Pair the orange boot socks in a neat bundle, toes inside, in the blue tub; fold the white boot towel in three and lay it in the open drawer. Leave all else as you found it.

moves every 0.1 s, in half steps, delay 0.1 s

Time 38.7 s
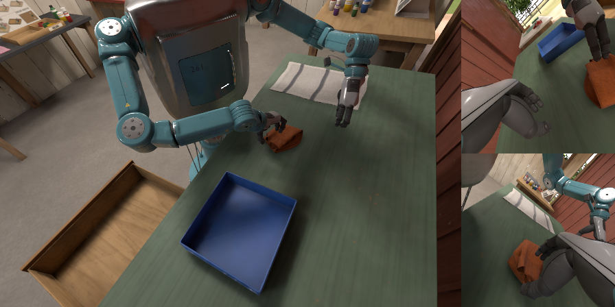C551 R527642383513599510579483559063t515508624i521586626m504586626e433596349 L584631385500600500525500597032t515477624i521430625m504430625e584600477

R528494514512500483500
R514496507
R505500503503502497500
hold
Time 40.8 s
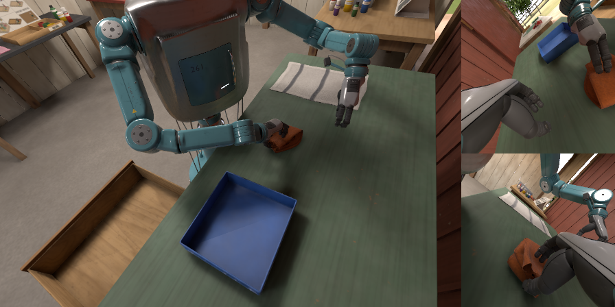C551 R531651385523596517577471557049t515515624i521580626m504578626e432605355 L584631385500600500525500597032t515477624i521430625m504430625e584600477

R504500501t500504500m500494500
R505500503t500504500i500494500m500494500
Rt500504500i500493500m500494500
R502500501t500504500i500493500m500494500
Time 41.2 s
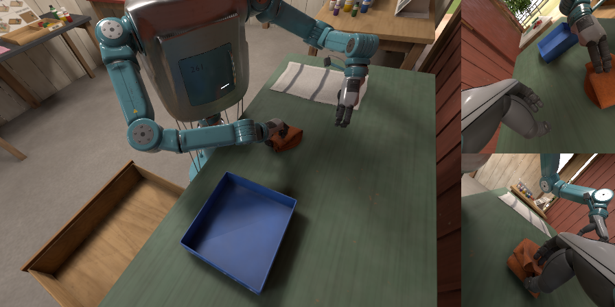C551 R532651386523596517576471557038t515519625i521574626m504571626e433605355 L584631385500600500525500597032t515477624i521430625m504430625e584600477

R503500503t500504500i500493500m500494500
R503500503t500505500i500493500m500494500
R503500503t500505500i500493500m500494500
R502500501t500505500i500493500m500494500
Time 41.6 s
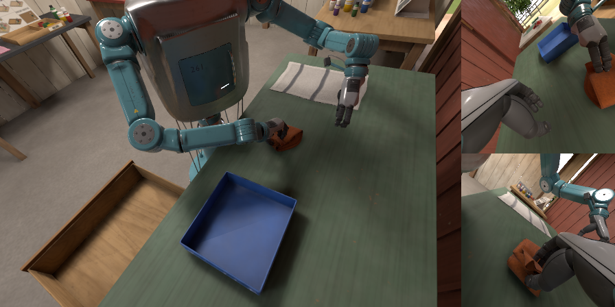C551 R532651386523596517577471557026t515524625i521566626m504564626e434605356 L584631385500600500525500597032t515477624i521430625m504430625e584600477

R502500501t500506500i500493500m500494500
R505500503t500506499i500492499m500494499
Rt500506499i500492499m500494499
R503500503t500506499i500492499m500494499
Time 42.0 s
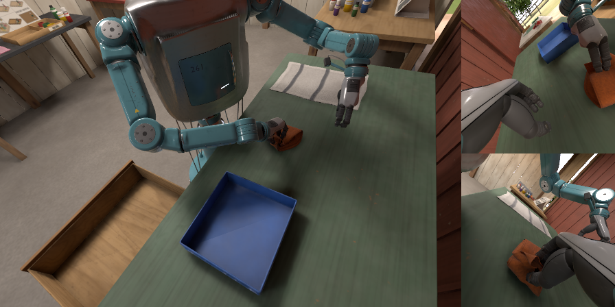C551 R533651387523596517577471557013t515529625i521558626m504557626e435605356 L584631385500600500525500597032t515477624i521430625m504430625e584600477

R502500501t500505500m500495500
R503500503t500505500i500493499m500495500
R503500503t500501499i500493498m500494499
R505502503t500509498i499494498m500496498
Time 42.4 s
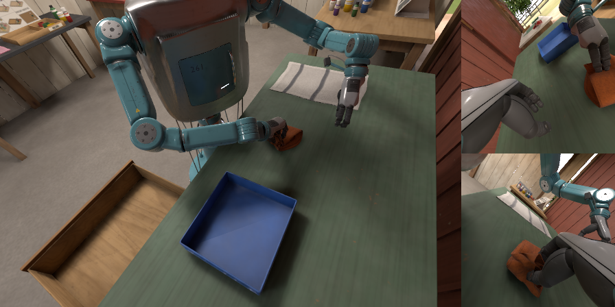C551 R534651387523596517576471557008t515530625i522553626m504553626e435605356 L584631385500600500525500597032t515477624i521430625m504430625e584600477

R504504501t502522493i498487495m501493496
R503504503t503534488i497481491m501490494
R503500503t504536485i497478489m501489493
R505488505
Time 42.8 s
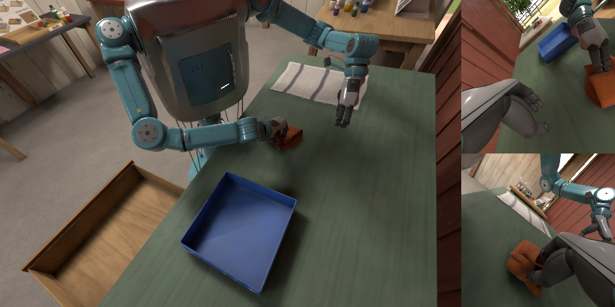C551 R534652388523596517577471557005t515531625i522550626m505551626e436605357 L584631385500600500525500597032t515477624i521430625m504430625e584600477

R510478506m500488493
R512474507
R510476508i497478489m501487493
R505484505t505535485m504487494
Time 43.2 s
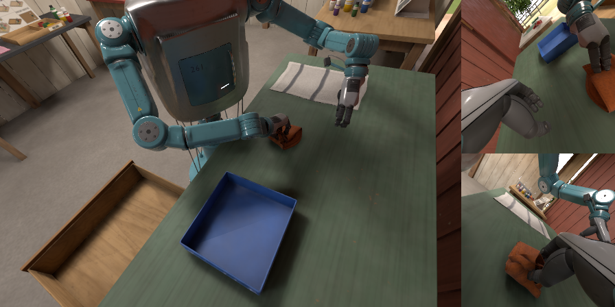C551 R536648389523596517577471557004t514532625i521550626m501551626e438604356 L584631385500600500525500597032t515477624i521430625m504430625e584600477

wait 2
R500500500t505536484i497477488m504487493
hold
R499492494500502500500
R497478486499506502500
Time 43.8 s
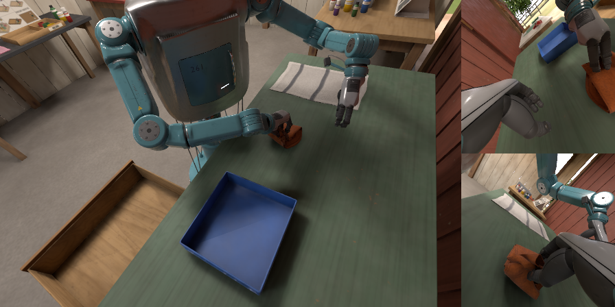C551 R537646390523596517576471557004t514532625i521550626m501550626e438603356 L584631385500600500525500597032t515477624i521430625m504430625e584600477

R492454475495512505500
R487430462494516508500
R483420447494518510500
R480420435494520510500
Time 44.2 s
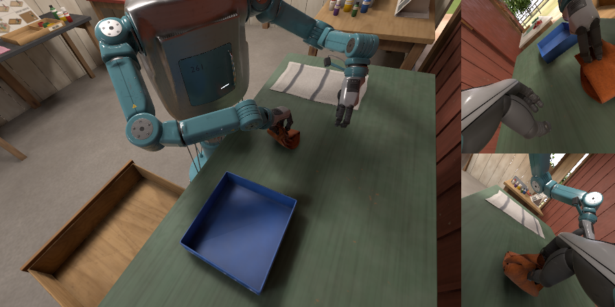C551 R535637384521597513582475552004t514531625i521550625m501550626e436597351 L584631385500600500525500597032t515477624i521430625m504430625e584600477

R476424426493522506500
R472432418491520504500
R471438415492520502500
R472442412492520502500e464454478
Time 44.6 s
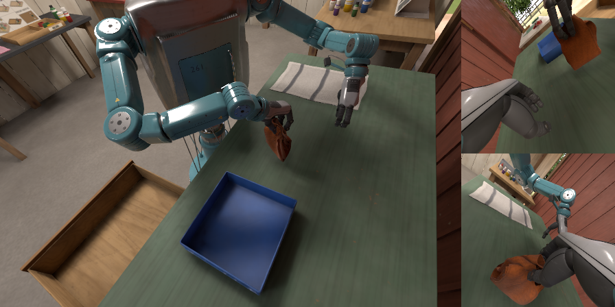C551 R530621369518598505590482540004t514531625i521549625m501550626e430587344 L584631385500600500525500597032t515477624i521430625m504430625e584600477

R469454409492520502500i497478489
R468468405492520502500
R467484401492518502500
R466496397494518501500
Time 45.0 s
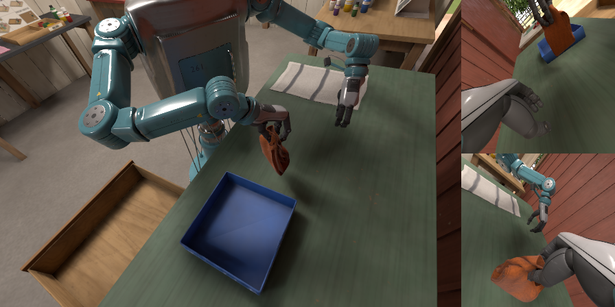C551 R523611349517599497595485527004t513531625i521549625m501550626e422579341 L584631385500600500525500597032t515477624i521430625m504430625e584600477

R466504395494518501500t506537484
R466508395494520501500
R467516401494518501500
R470526411494514501500
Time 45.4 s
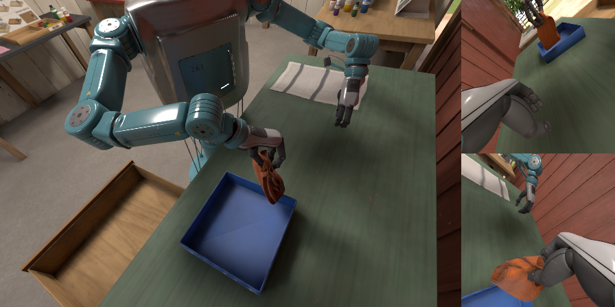C551 R516611326515598490598487515003t513531625i521549625m501550626e417578340 L584631385500600500525500597032t515477624i521430625m504430625e584600477

R471542425494510501500
R474560443e491518504
R472570462e487524505
R468572477e480528509
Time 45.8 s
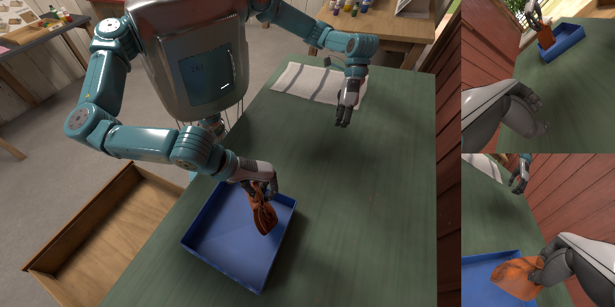C551 R510620310513598486599488508003t512531625i521549625m501550626e414580340 L584631385500600500525500597032t515477624i521430625m504430625e584600477

R460568487
R453562493
R450558496500502500500
R452554495
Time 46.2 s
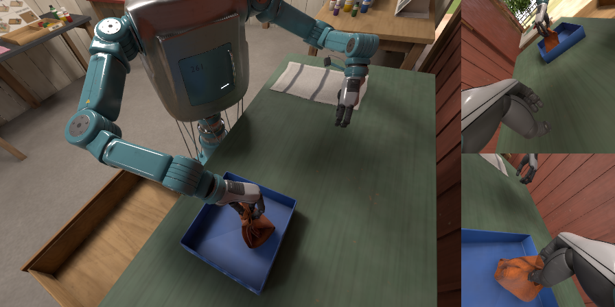C551 R501634306513598486599488508003t512531625i521549625m501550626e409587343 L584631385500600500525500597032t515477624i521430625m504430625e584600477

R456552496
R463550499
R473540498
R485528499
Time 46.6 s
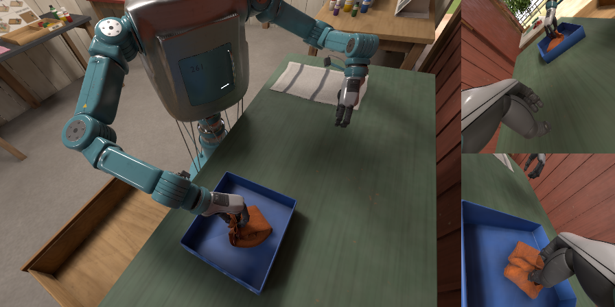C551 R492646306513598486599488507003t512531625i521549625m501550626e402591345 L584631385500600500525500597032t515477624i521430625m504430625e584600477

R492516500t506532488i498483492m503490495
R494508499t504513495i500504500m502505498
R493502498t503493499i500518501m502520500
R494500499t503487500i500525500m501520500
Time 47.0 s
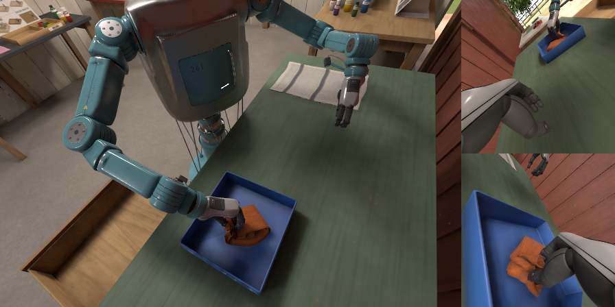C551 R489650305513598486599488507004t513531625i521550625m502551626e401593346 L584631385500600500525500597032t515477624i521430625m504430625e584600477

R494500499t502482500i500524498m502517499
R492500500t500488500i500514499m501511499
R492500500t500496500i500505500m501506500
R494500499
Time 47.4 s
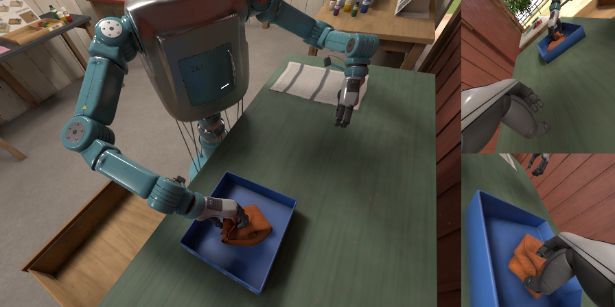C551 R488650305513598486599488507042t515518624i521576625m504573625e399593347 L584631385500600500525500597032t515477624i521430625m504430625e584600477

R494500499i500499500
R494500499t500501500i500499500
R496490499
R498474499
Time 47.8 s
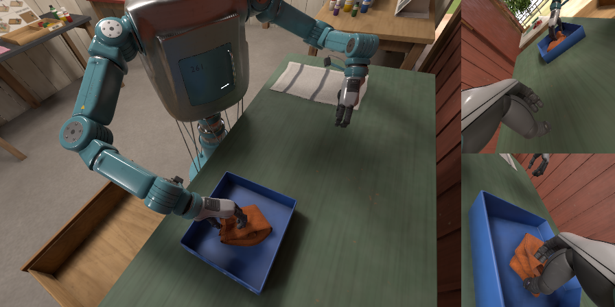C551 R486650305513598486599488507044t515518624i521576625m504576626e398593347 L584631385500600500525500597032t515477624i521430625m504430625e584600477

R500452500
R502434500e489466488
R502434500
R500448500
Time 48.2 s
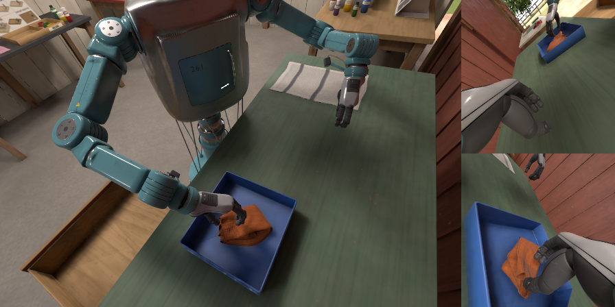C551 R486640305513598486599488507043t515518624i521576625m504576626e396589345 L584631385500600500525500597032t515477624i521430625m504430625e584600477

R502468500
R500486500
hold
hold
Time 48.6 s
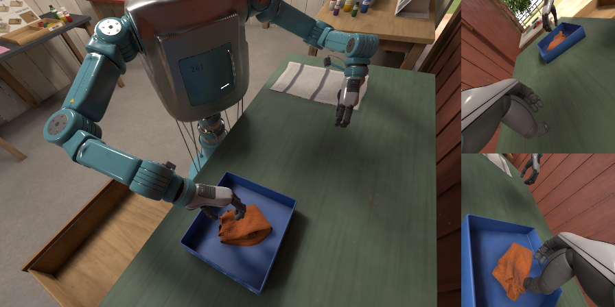C551 R486633305513598486599488507043t515518624i521576625m504576626e395585344 L584631385500600500525500597032t515477624i521430625m504430625e584600477

R502502500m500499500 Lm500499500
R506500499502504500500t500501500 L498500490500496500500t500501500i500499500
R510500498502510500500t500508499i500495499m500497499 L493500479500492500500
R517500496502520500500t500502500i500498500m500497500 L487502462500486500500
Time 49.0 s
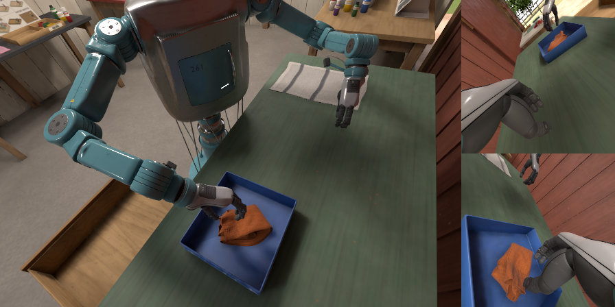C551 R487633305513598486599488505042t515518624i521576625m504575626e396585344 L584631384500600500523500597033t515477624i521429625m504429625e584601476

R525500494504528501500t500505500i500497500m500497500 L481504449500482500500
R529500493507534502500t501514497i500491499m500494499 L479502441500478500500
R529500493507536502500t500502500i500499500m500499500 L476502438500476500500
R529500493506536501500t500509498i500494499m500496499 L476502436500476500500
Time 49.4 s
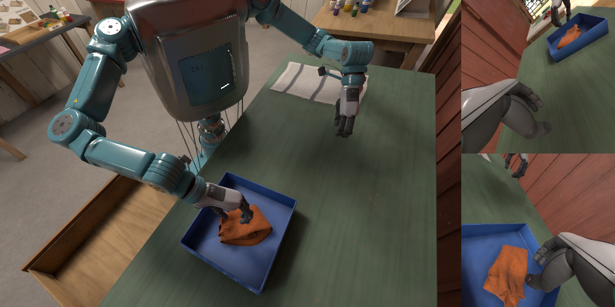C551 R492633304509599488598489483026t516528623i521569625m504570625e399585343 L580632373500600500509500600034t515478624i521429625m504429625e582604467

R529500493506536501500t499492502i500504501m500502501 L476502436500476500500
R531500492506536501500 L476502436500476500500
R531500492506536501500 L476502436500476498500
R531500492506536501500t500497500i500501500m500501500e538498497 L478502435500476498500
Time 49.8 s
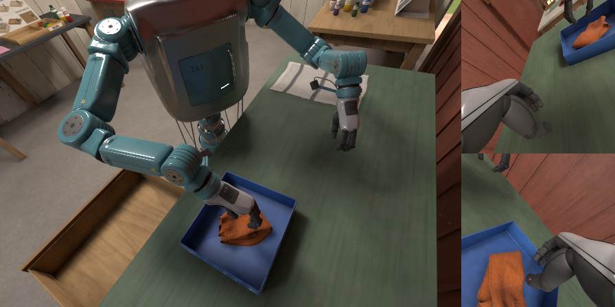C551 R498633302505599491590491458032t515524624i521571625m504571626e405586343 L575632359500600500491500600034t515478624i521429625m504429625e577607453

R529500493504536501500 L476502436500478500500
R529500493504536501500 L476502436500478500500
R529502493506536501500 L476502436500476498500
R531500492506536501500 L478502435498476499500
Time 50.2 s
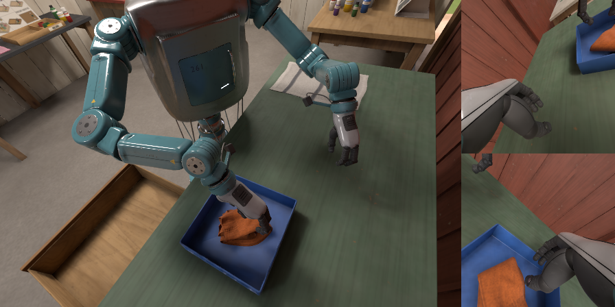C551 R504633301503600494576494435034t515522624i521571625m504572625e414586342 L570633346500600501474499597034t515478624i521429625m504429625e570607439

R529500493507536502500 L478502437498476500500
R529498493506534501500 L479502439500478500500
R527498491504532501500 L478502444500480498500
R519500493502524501500 L483502457500484498500
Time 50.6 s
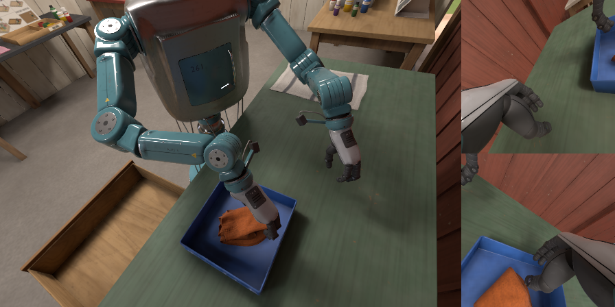C551 R511633299501600499557498418034t515522624i521571625m504572625e425586343 L565633332500600501458499591034t515478624i521429625m504429625e562604426

R512500497502516501500 L489500474498488500500
R506500501 L495500487
R502500500500502500500 L499500496
hold
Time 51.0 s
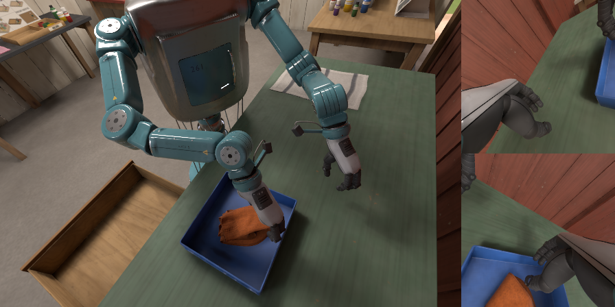C551 R513633299500600500548500412034t515522624i521571625m504572625e432586344 L563633327500600500452500588034t515478624i521429625m504429625e556602419

hold
hold
B498505504
B494513511
L503500503500500500500 B489522520
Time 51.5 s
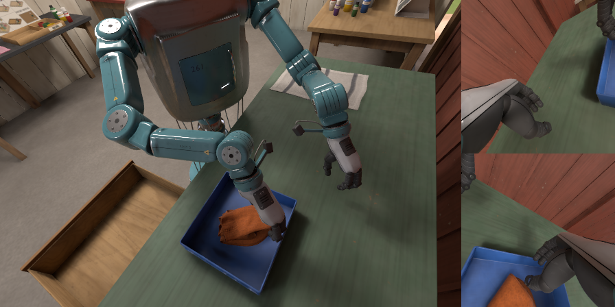C551 R515633300500600500549500413034t515522624i521571625m504572625e432586345 L565633329500600500451500587034t515478624i521429625m504429625e557602420

B484531528
B480539534
B476545540
B473551545
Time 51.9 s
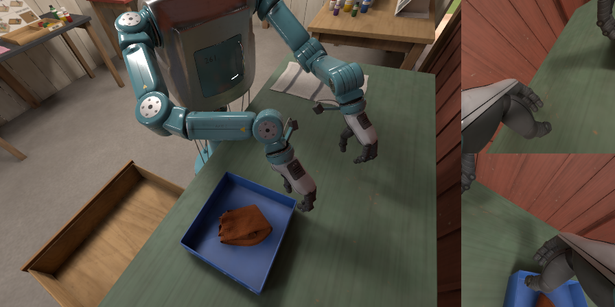C551 R538633319500600500557500418034t515522624i521571625m504572625e449586355 L585633353500600500444500583034t515478624i521429625m504429625e568602440

B471555549
B469557551
B468559552
B468559553
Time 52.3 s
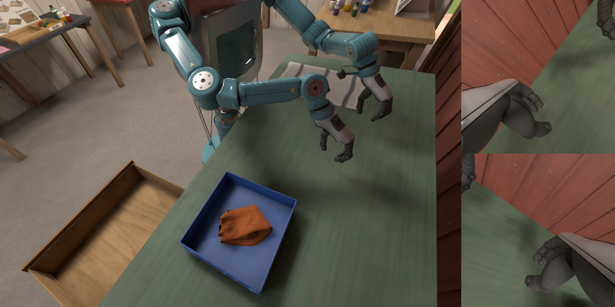C551 R573633357500600500568500427034t515522624i521571625m504572625e479586378 L614633397500600500432500573034t515478624i521429625m504429625e583602479

B469557552
B471555549
B473551545
B476545541
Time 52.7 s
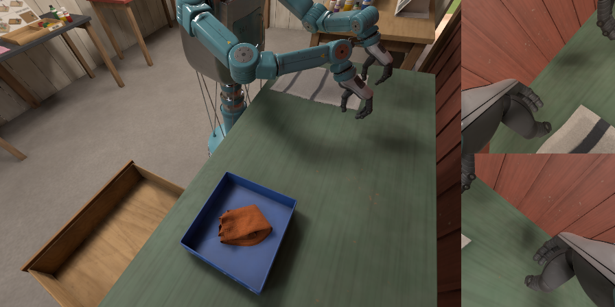C551 R602633400500600500579500439034t515522624i521571625m504572625e506586407 L636633446500600500421500562034t515478624i521429625m504429625e593602523

B479539535
B484532528
B488523521
B493514513
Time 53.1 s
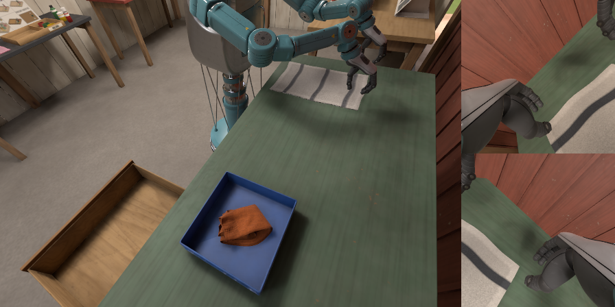C551 R616633430500600500585500447034t515522624i521571625m504572625e522586429 L646633480500600500415500553034t515478624i521429625m504429625e596602555

B497506505
hold
hold
hold
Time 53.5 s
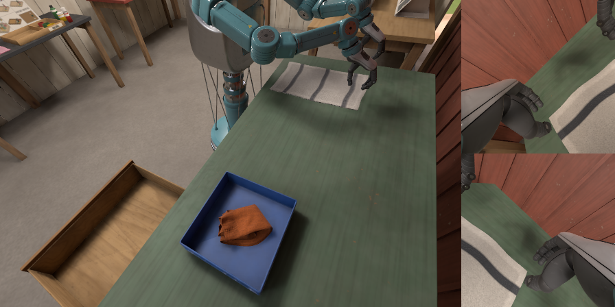C551 R618633435500600500585500448034t515522624i521571625m504572625e525586434 L647633484500600500415500552034t515478624i521429625m504429625e596602562

hold
R500506500t500501500m500499500 L500506500t500499500i500501500
R505536497i500499500 L505534497m500501500
R511568495 L509568494
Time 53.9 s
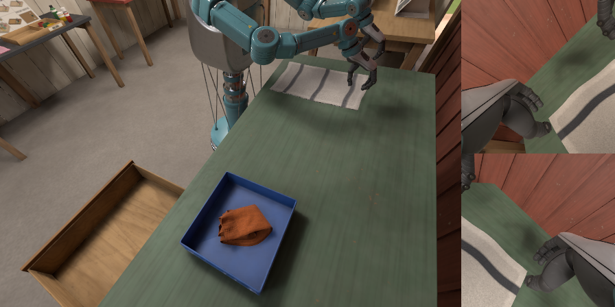C551 R618634434500600500585500448034t515523624i521571625m504571625e525586434 L648634484500600500415500552033t515477624i521429625m504429625e596602561

R513584495 L513584495
R513580495 L511582495
R507556496 L507568496
R502530500 L501552498
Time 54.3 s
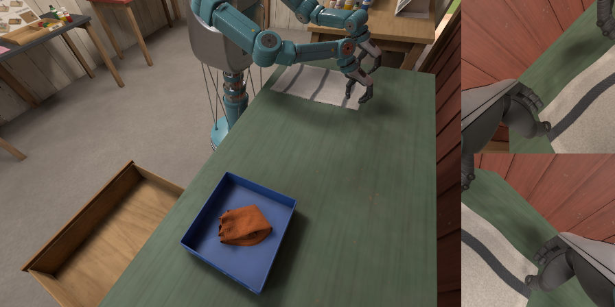C551 R621651434500600500586500448032t515523624i521570625m504571625e527592440 L650651483500600500415500552032t515477624i521430625m504430625e593605559

R500512500 L500530500
R500508502 L498514500
R502506500 L499512502i500499500
R501508498t500502500i500498500m500497500 Lt500498500i500502500m500502500
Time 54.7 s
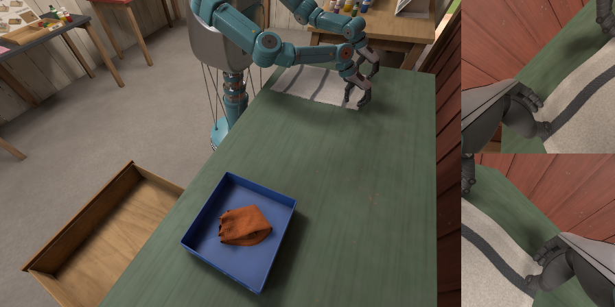C551 R621654434500600500586500448032t515523624i521570625m504571625e528593442 L650656483501600500415501552032t515477624i521430625m504430625e591606558

R500504500t500505500i500495500m500495500 L497510503t500495500i500505500m500504500
R497502503m500495500 Li500504500
Rt500504500i500495500m500495500 L495508505i500505500m500504500
R496502501t500504500i500495500m500495500 L495508505t501495500i500505500m500504500
